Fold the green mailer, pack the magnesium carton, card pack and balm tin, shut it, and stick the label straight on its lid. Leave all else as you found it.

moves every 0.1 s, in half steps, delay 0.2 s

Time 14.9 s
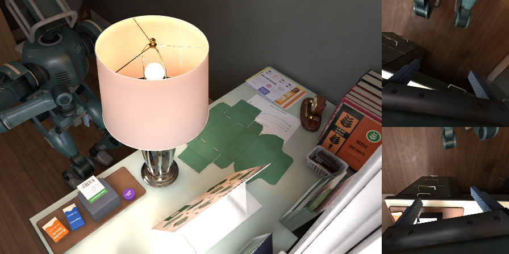C549 R388744448499600499554501584110e324700410 L424754506501600499555500584110e462708571

hold
R500506500 L500506500
R500520500e500518500 L500520500e500520500
R500534500e500536500 L500536500e500536500
R500540500e500544500 L500540500e500542500
R500536500e500538500 L500534500e500536500
R500524500e500524500 L500522500e500524500
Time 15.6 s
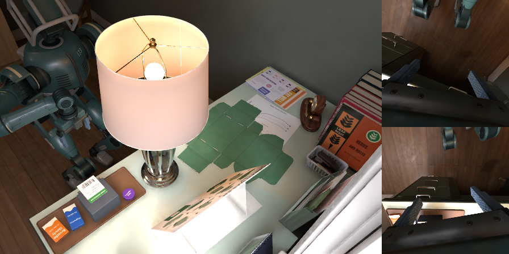C549 R388750448499600499554501584110e324707410 L424761506501600499555500584110e463714571

hold
hold
hold
hold
hold
R511524469500498500463 L528510504500498500463
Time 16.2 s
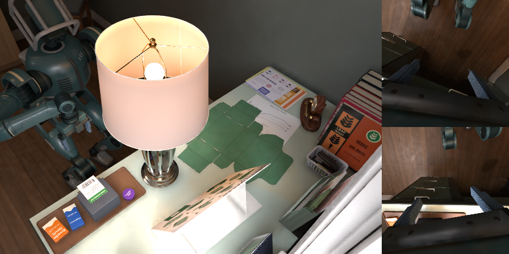C549 R388753448499600499554501584110e324710410 L424764506501600499555500584110e462717571

R523548439500496500460 L555520507502496501460
R527558429499496502460 L565524507503494499460
R527556429497494501460 L564524508503494499460
R527556429497494501460 L563524510501494498460
R524552434498496499460 L559522508500494500460
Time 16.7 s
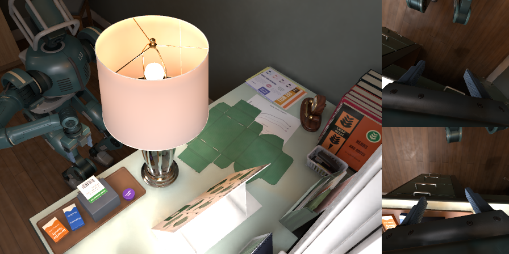C549 R395766431499600499551501586074e323715409 L439770508501600501551499586075e463720578

R515532459498498499460 L537514505500496500460
R504510486498498499460 L511504502501500498460
R501500498498500499460 L500498500501500498460
R500500500500500500460 L500498500500500500460
R502500501500500500467 L500500500500500500465
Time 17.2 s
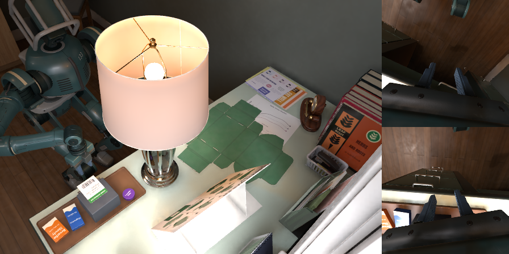C549 R397772424499600498550502587033e324718409 L446772509501600502549498587034e464722581

hold
hold
hold
hold
B501503499
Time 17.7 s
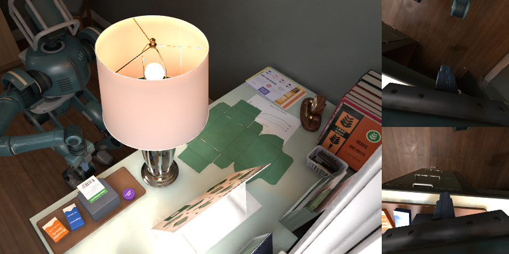C549 R398772424499600498550502587000e324718409 L446772509501600502549498587000e464722581

B502507499
B503510498
B505513497
B506517496
R500500500 B507520496
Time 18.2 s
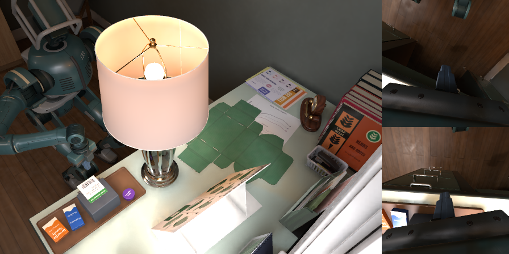C549 R401772427499600498550502586000e327718412 L449772511501600502550498586000e467722583

B507522496
B508525495
B509528494
B510530493
B511532493
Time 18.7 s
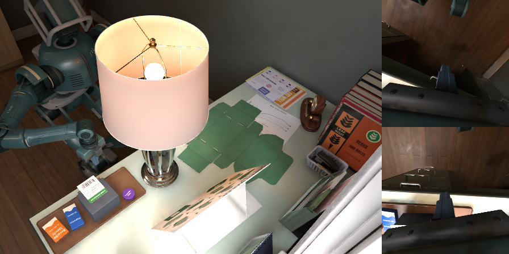C549 R410772435499600498552502585000e335718421 L460772518501600502552498586000e479722589

B512534493
B512535493
B512536492
B513537492
B513538492
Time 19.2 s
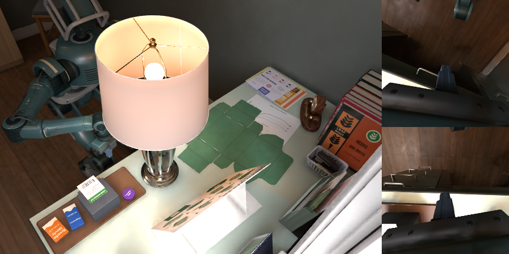C549 R423772446499600498555502584000e348718433 L476772527501600502554498584000e496722598

B513538492
B513538492
B512537492
B512536492
B512536493
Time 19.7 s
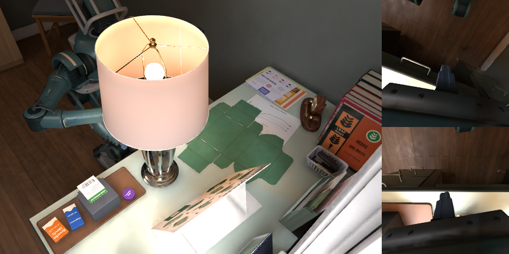C549 R438772457499600499557502582000e362718447 L493772537501600502557498582000e516722607

B512534493
B511533493
B510531493
B510528494
B509525495
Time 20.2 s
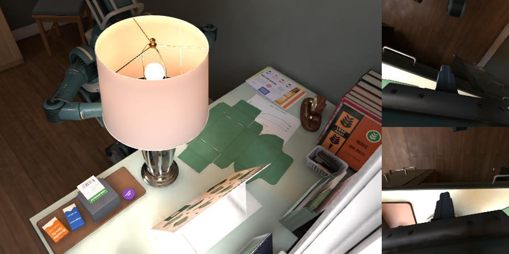C549 R451772466499600498559502581000e375718459 L508772545501600501559498581000e533722614

B508523495
B506521496
B506518496
B505514497
B504510498
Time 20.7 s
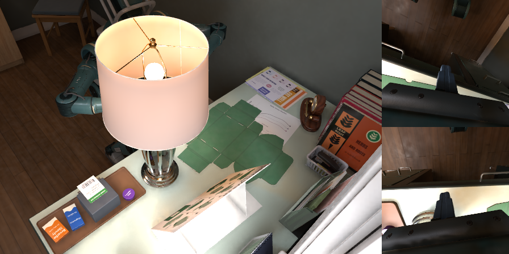C549 R459772472499600498561502580000e384718466 L518772550501600501560498580000e545722619

B502507499
hold
B502503499
B508507498
B516514496
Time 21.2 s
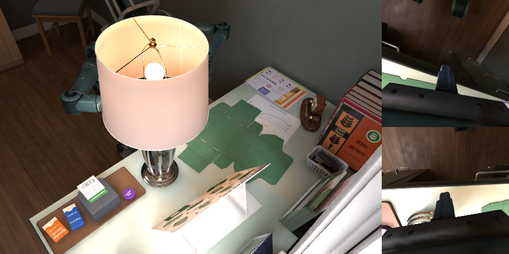C549 R461772473499600499561502579000e387718468 L521772550501600502561498579000e548722620

B524522494
B530527492
B534530491
B535531491
B535531492
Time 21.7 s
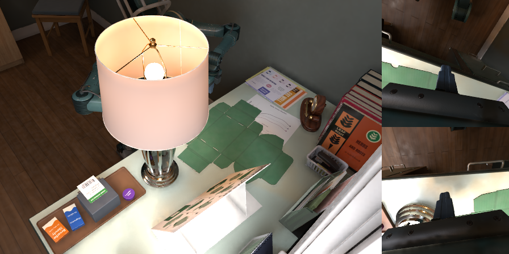C549 R476772472499600499563502578000e401718469 L537772548501600501563498578000e567722617

B532529492
B527524493
B520518495
B513511497
hold
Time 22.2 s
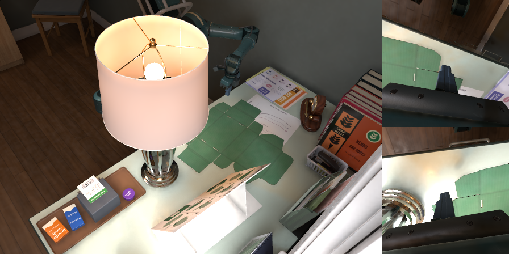C549 R495772471499600499565502576000e420718470 L558772545501600501565498576000e589722613

hold
hold
hold
hold
hold
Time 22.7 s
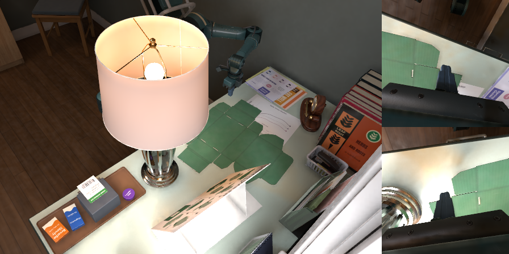C549 R496772471499600499565502576000e421718470 L559772545501600501565498576000e591722613

R502518501 L499520497
R503536502 L499542494
R504542505 L499550494
R504538505 L501546496
R503528502 L499534497
R500522500 L501524498
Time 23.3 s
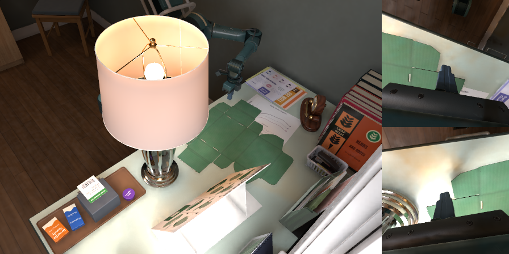C549 R497779472499600499565502576000e422721470 L559780544501600502565498576000e591727612

R498518499 L500518500
R500516500 L500516500
R500510500
L500506500
hold
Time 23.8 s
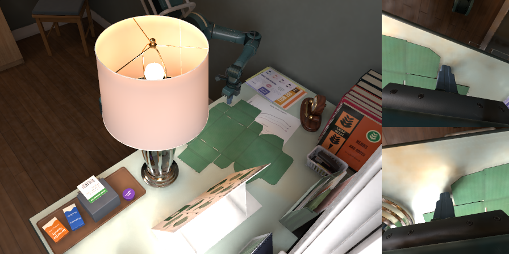C549 R497784472499600499565502576000e422723470 L559786544501600501565498576000e590729612

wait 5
R498504499
R498506499
hold
hold
R503506502 L496504495
R509504508 L492502490
R513504513 L488502485
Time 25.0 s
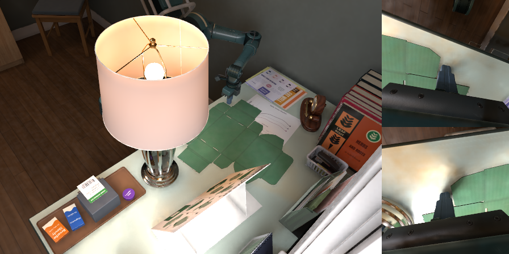C549 R497785472499600498565502576000e422723470 L559786543501600501565498576000e590729611

R512502515 L489500488
R508496510 L493496493
R508490510 L493488493
R510480511 L492478490
R511476512 L490474489
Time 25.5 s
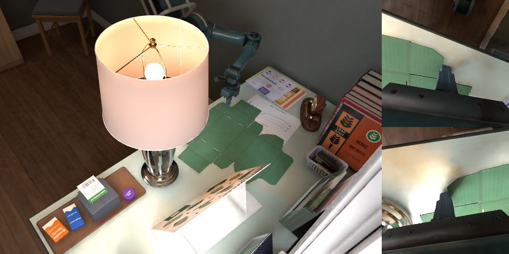C549 R498784473498600498566503575000e424723469 L558785542502600503565497576000e590729609

R515474514 L487472487
R515470517 L487470484
R521468523 L481468478
R525470528 L477468473
R527476532e524484499 L472474470
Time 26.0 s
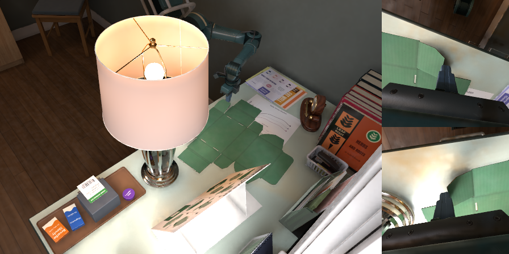C549 R500775475498600497566504575000e426720469 L556777540502600503565496576000e589725606

R530484534 L471482467
R529494533 L473492468
R525494528 L480490475
R515494517 L487492487
hold
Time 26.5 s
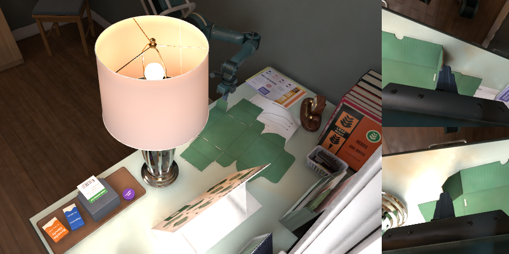C549 R506770483498600498565502576000e433717469 L549771532501600502565498576000e586722597

R500500500501500498500
hold
hold
hold
L500500500
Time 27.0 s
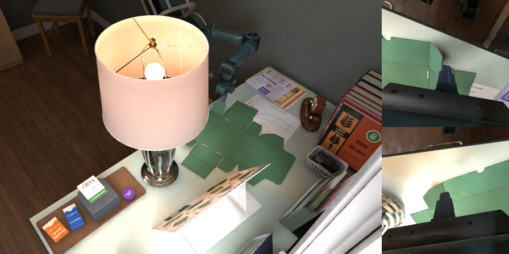C549 R507770484499600499565502576000e433717469 L549771532501600501565498576000e586722597

hold
R506500494500496500500
R522502481500486500500
R535508482500482500500
R536518511500490500500
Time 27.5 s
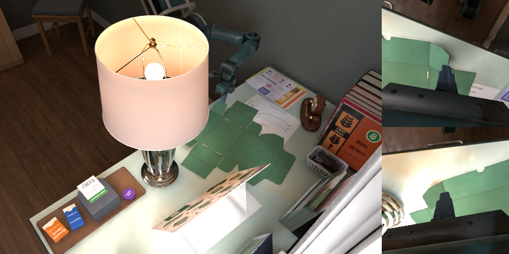C549 R510770481499600499560501580000e435717469 L549771532501600501565498576000e586722597

R530530531500496500500
R519540526
R510544514
R503538507
R499530502
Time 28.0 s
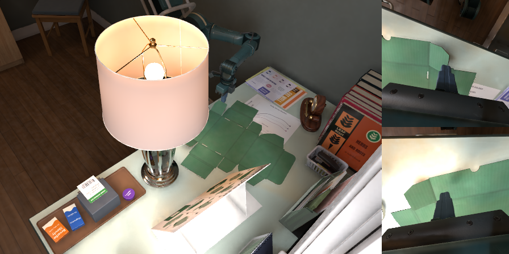C549 R516780486499600499557502582000e443720469 L549771532501600501565498576000e586722597

R500522500
R500516500
R500508500
R500504500 L494500494500496500500
L480500475500486500500
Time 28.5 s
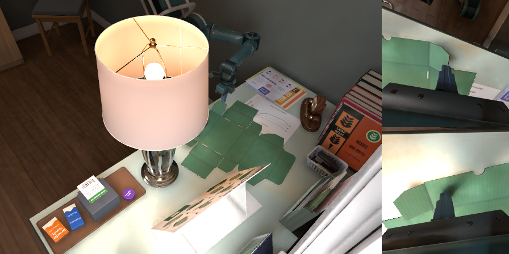C549 R516784486499600499557501582000e443723469 L549771532501600501565498576000e586722597

L467500459500482500500
L466502454
L468506453
L468518453
L471532460
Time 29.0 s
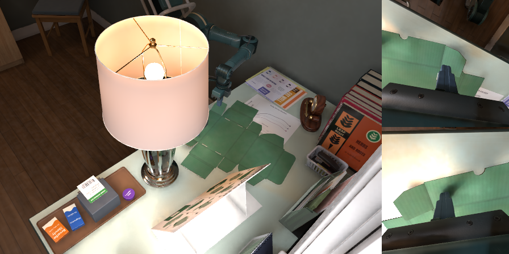C549 R516784486499600499557501582000e443723469 L541771522501600502558498582000e579722586

L481542474
L493544486
L498538496
L498530499
L500524500
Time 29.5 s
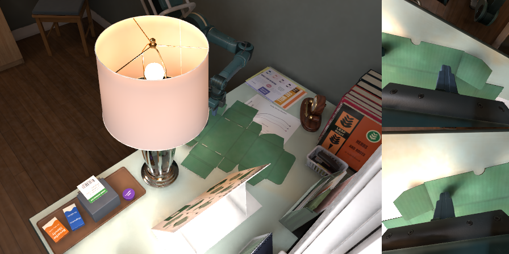C549 R516784486499600499557501582000e443723469 L536782516501600501558498582000e575727580

L500516500
L500508500500498500500
R502504504 L503504502
R508504510 L508504510
R512506518 L512504518
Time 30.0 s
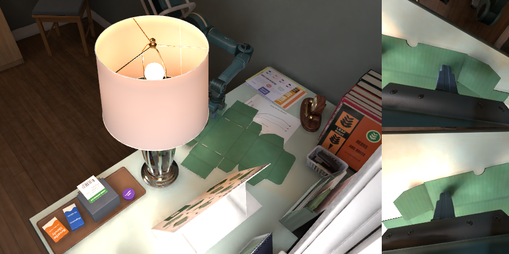C549 R516784487499600499557502582000e443723469 L537785516501600501557499582000e575729580

R513506520e519492503 L515504521
R513506520e519494503 L516504520
R513506520 L514504519
R511488517 L511488517
R506446506 L504446505
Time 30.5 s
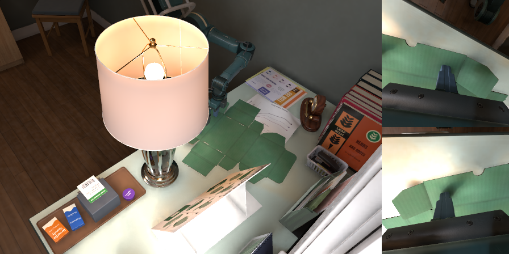C549 R519784491499600499557502582000e448722470 L540785520501600501557499582000e579729585

R503408492 L500406493
R503400481 L506398487
R517416463 L530416486
R536450438 L566450483
R547480416 L591478481
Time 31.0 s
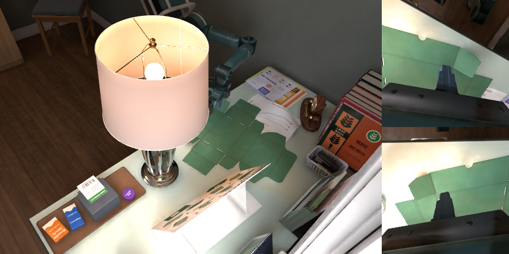C549 R522763488499600499557501582000e449714471 L543764519501600501557498582000e578718584

R552494410 L601490480
R551498407 L605496482
R547508406 L604506487497502501500
R540522406497500501500 L600520493
R530538407 L597536506
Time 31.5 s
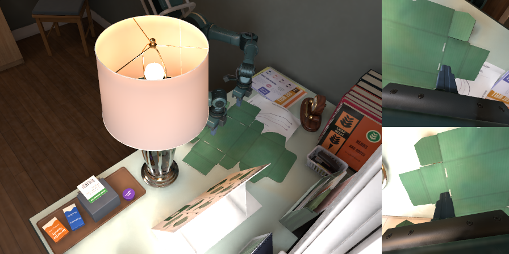C549 R535760464499600500557501582000e461714474 L571762514500600502558499582000e580717587

R521550406 L592548512
R515552412496500499500 L590554516
R508538443 L575546513
R501516479 L538524508
hold
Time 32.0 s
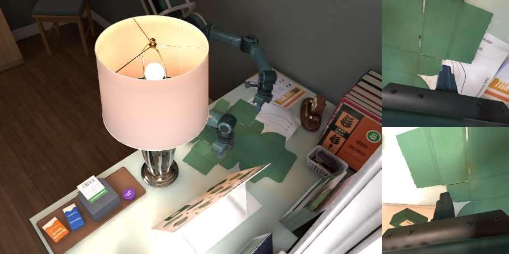C549 R541771442499600499557501582000e477720481 L596774517500600502558499582000e582723590

hold
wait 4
L498500499
hold
hold
hold
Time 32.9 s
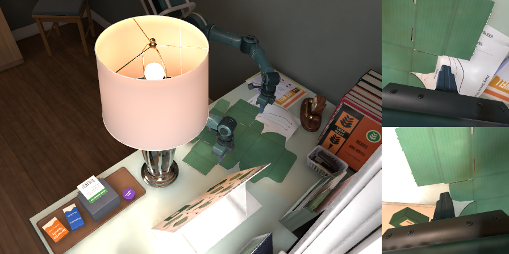C549 R541772441499600498557502582000e477720481 L596774517501600501558499582000e582723590

R499520494500512500500 L490514479
R495538490502522501500 L480530461501502498500
R494548487502524501500 L476538453
R496542488500522500500 L480532458500502500500
R497532493 L489526473498502499500
R499524497500504500500 L497522491
